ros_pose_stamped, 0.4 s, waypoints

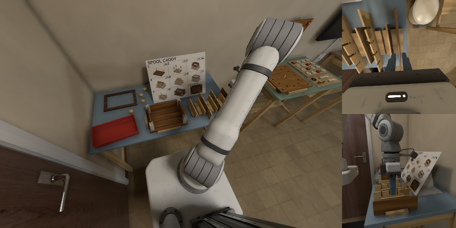R 448 -423 116, -1 1 -100, 0 -100 -1, 17. Base. Camera -7 131 738, 54 -15 -83, -26 -97 0
pose: {position: {x: 0.4479, y: -0.4226, z: 0.1162}, orientation: {x: -1.000, y: 0.001, z: 0.003, w: 0.004}}
gripper: {position: 0.0175}
base: {forward: 0.0000, left: 0.0000, turn_left: 0.000}

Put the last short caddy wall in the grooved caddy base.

pose: {position: {x: 0.4493, y: -0.4220, z: 0.0639}, orientation: {x: -1.000, y: 0.001, z: 0.002, w: 0.003}}
